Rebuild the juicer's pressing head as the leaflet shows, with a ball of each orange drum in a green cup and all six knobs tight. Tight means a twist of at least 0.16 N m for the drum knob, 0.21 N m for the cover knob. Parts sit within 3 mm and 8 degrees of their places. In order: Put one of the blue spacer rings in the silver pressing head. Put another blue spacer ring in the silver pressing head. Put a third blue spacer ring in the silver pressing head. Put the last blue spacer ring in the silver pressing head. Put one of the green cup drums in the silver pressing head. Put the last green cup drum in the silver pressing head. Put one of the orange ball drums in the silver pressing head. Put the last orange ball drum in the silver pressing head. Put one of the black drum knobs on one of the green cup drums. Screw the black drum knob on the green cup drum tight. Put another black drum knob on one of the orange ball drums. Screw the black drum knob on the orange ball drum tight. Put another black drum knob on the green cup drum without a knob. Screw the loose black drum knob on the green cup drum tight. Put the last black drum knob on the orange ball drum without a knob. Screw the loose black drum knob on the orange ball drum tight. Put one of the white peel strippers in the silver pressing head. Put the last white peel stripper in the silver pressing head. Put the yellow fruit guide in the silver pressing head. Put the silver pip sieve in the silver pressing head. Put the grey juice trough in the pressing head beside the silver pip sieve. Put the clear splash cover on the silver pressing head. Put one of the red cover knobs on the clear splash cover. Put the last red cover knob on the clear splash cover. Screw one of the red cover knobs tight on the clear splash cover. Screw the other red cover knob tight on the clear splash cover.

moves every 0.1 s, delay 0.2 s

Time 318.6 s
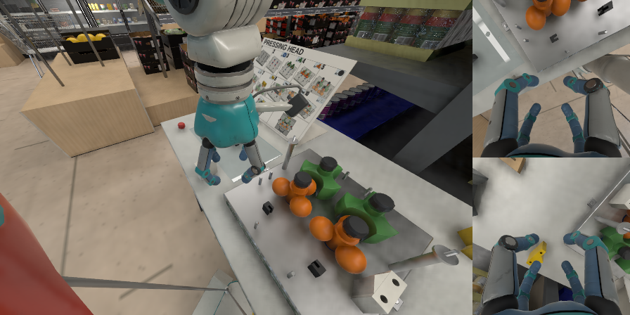C546 R612550254500600500464500593054t500466623i534500623m500534623r466500623e632484185 L496551293501600500576500435054t500534623i534500624m500466623r467500623e439477332 E530546

hold
hold
hold
hold
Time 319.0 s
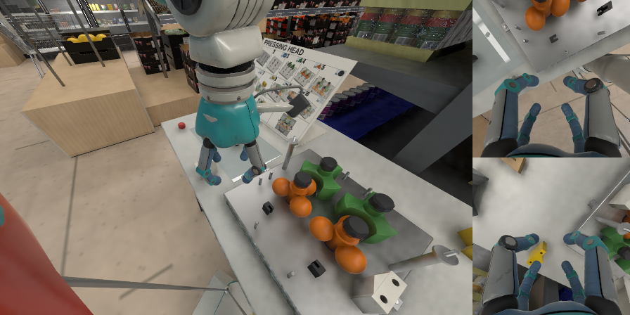C546 R613550254500600500464500593054t500466623i534500623m500534623r466500623e632484185 L497551293501600500575500434054t500534623i534500624m500466623r467500623e440477333 E530546

hold
hold
hold
hold
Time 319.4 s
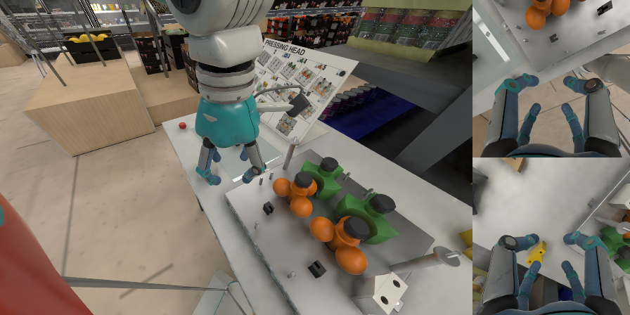C546 R613550254500600500464500593054t500466623i534500623m500534623r466500623e632484186 L497551293501600500575500434054t500534623i534500624m500466623r467500623e440477333 E530546

hold
L497499502500503500500 B500500500
L494502506500507500500
L487511513501514500500
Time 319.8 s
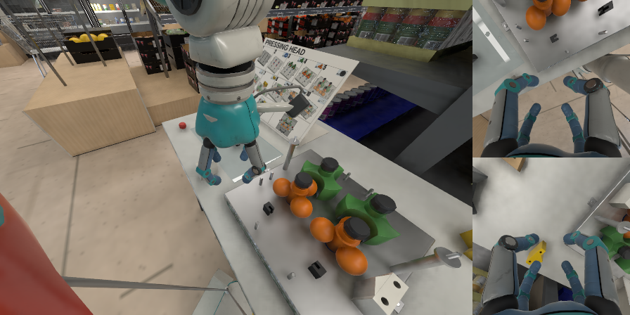C546 R613550254500600500464500593054t500466623i534500623m500534623r466500623e632484186 L497551293500600500575500434054t500534623i534500624m500466623r467500623e439477333 E530546

R501499496 L486520519500522500500t500502500i502500500m500498500r498500500
R501499496500501500500 L484528528500528500500
L481530535501531500500t500503500i503500500m500497500r496500500
R498498500 L478529539501533500500t500503500m500497500
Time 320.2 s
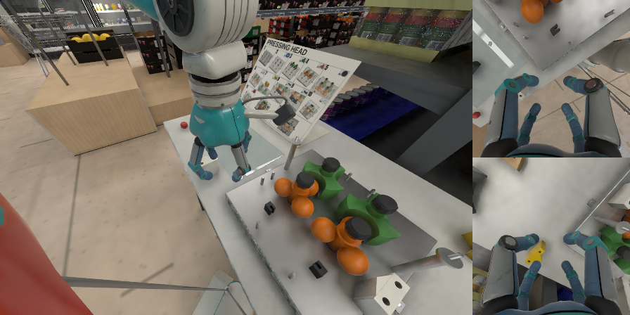C546 R613550254500600500464500593054t500466623i534500623m500534623r466500623e632484185 L492556298500600500560500420055t500534623i534500624m500466623r466500623e434477333 E530546

L477528542500534500500
R500499502500499500500 L477525541500533500500e485495499
R500499501 L478521536501529500500e489496499
R499498500 L484515524501521500500e493499499
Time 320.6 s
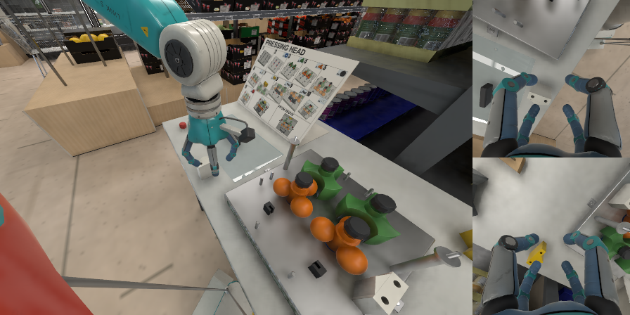C546 R613550254500600500465500594054t500466623i534500623m500534623r466500623e632484185 L484570315500600500517500401061t500537623i537500624m500463623r463500623e425477333 E530546

L490511512500514500500e497503499
L496505505500507500500e500501500
L499501501
hold
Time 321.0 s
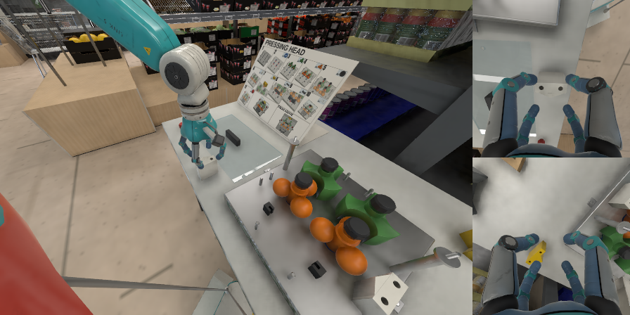C546 R613550254500600500464500593054t500466623i534500623m500534623r466500623e632485186 L477578326500600500484500401062t500538623i537500624m500462623r463500623e422477332 E530546

hold
hold
hold
hold
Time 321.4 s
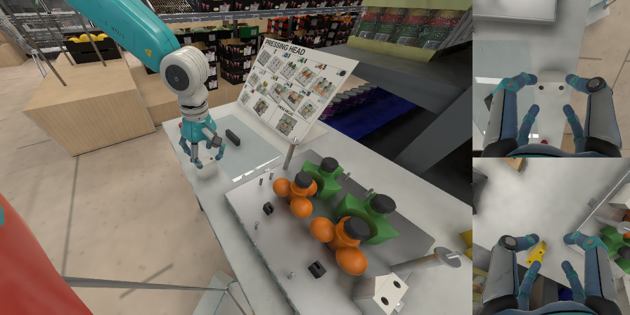C546 R612550254500600500464500593054t500466623i534500623m500534623r466500623e632484186 L476578326500600500482500402062t500538623i537500624m500462623r463500623e422477332 E530546

L500498499
hold
L500498499
hold
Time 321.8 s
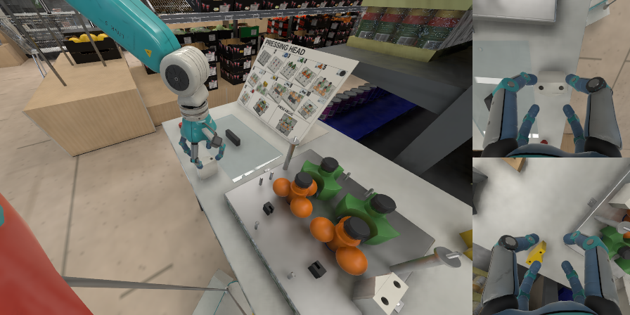C546 R613550254500600500464500593054t500466623i534500623m500534623r466500623e632484186 L476578326500600500483500402062t500538623i537500624m500462623r463500623e422477332 E530546

L500498499
L500501500
L499505500500501500500
L499511500
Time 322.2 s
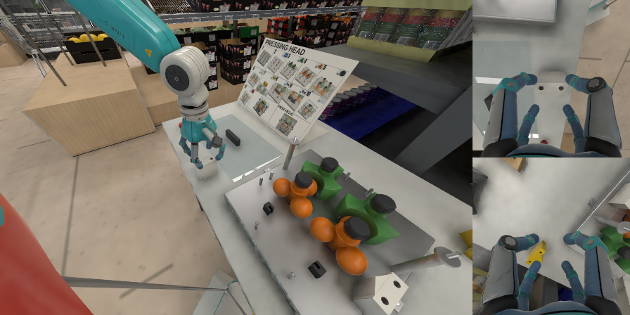C546 R613550254500600500464500593054t500466623i534500623m500534623r466500623e632484186 L476578326500600500483500402062t500538623i537500624m500462623r463500623e422477332 E530546

L499517500
L499517500
L500513500
L500507500
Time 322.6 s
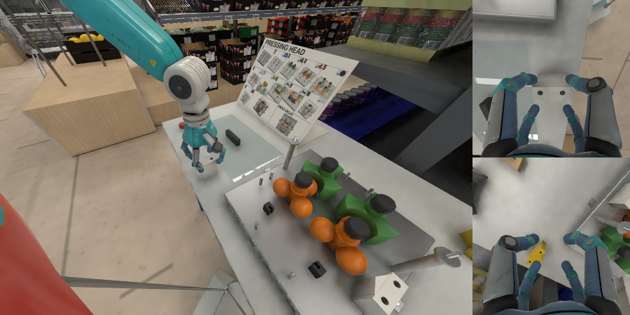C546 R613550254500600500464500593054t500466623i534500623m500534623r466500623e632484186 L476583326500600500482500402062t500538623i537500624m500462623r463500623e423480332 E530546

hold
hold
Lt500495500i495500500m500504500r504500500
Lt500487500i487500500m500512500r512500500
